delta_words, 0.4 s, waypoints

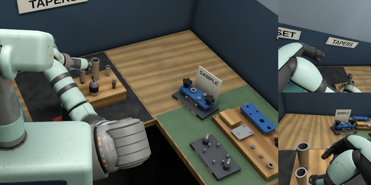R -146 888 1078, -1 79 62, 100 0 2, 24, tips 13 14 104, 13 65 106, 5 36 62. L -417 591 890, 85 40 33, 45 -23 -86, 81, tips 13 10 103, 18 -89 104, 3 -89 105. Camera 1900, 5 68 73, 100 -8 0

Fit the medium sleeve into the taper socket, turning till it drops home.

R left 2 down 50 away 40 close 1t500500501i500500500m501500500 L right 0 tipaway 0
